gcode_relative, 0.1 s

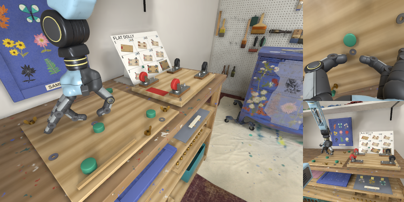R 742 41 39, 1 0 -100, 60 80 0, 32, tips 0 -29 158, 30 125 157, 0 26 160, -30 124 157. Base. Camera 357 304 321, 42 -77 -48, -89 -46 -4

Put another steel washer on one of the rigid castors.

G91 G1 X-1.6 Y-0.2 Z-3.8 A0.0 B0.0 C0.3 S32.3
